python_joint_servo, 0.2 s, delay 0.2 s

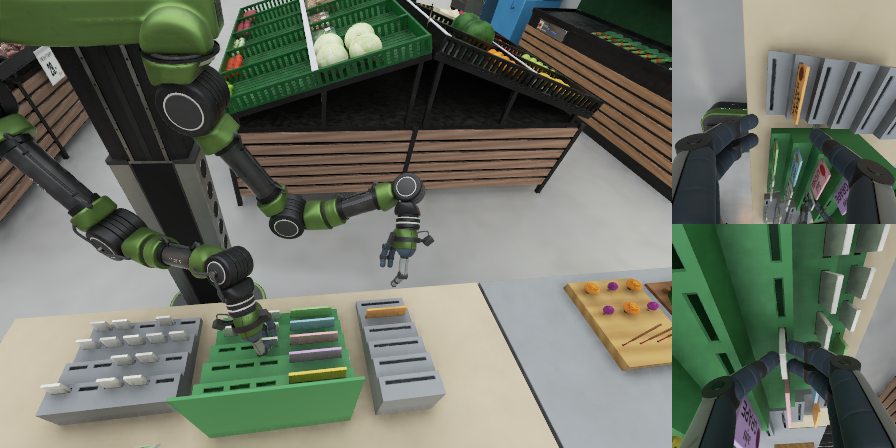R joints -62 33 74 -27 -75 -116, 422 349 964, -2 26 -97, -100 -5 1, 6, tips 0 -13 145, 12 11 147, -12 10 147. L joints 80 24 97 54 -107 129, 279 681 1017, 17 -17 -97, 99 5 17, 56, tips 0 37 145, 12 -36 147, -12 -35 146. Torso joints 671. Base. Camera 763 442 1730, -68 11 -72, 10 99 5
right.servo_j([-1.075, 0.576, 1.288, -0.480, -1.301, -2.019])
right.gripper.move(0.006)
right.move_thumb(0.000, -0.013, 0.145)
right.move_index(0.012, 0.011, 0.147)
right.move_middle(-0.012, 0.010, 0.147)
left.servo_j([1.392, 0.413, 1.685, 0.935, -1.862, 2.246])
left.gripper.move(0.056)
left.move_thumb(0.000, 0.037, 0.145)
left.move_index(0.012, -0.036, 0.147)
left.move_middle(-0.012, -0.035, 0.146)
torso.move(0.671)
base.move(0.000, 0.000, 0.000)

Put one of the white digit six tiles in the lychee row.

right.servo_j([-1.059, 0.499, 1.501, -0.463, -1.411, -2.096])
right.gripper.move(0.018)
right.move_thumb(0.000, -0.018, 0.145)
right.move_index(0.012, 0.017, 0.147)
right.move_middle(-0.012, 0.018, 0.147)
left.servo_j([1.392, 0.412, 1.688, 0.936, -1.863, 2.247])
left.move_middle(-0.012, -0.036, 0.146)
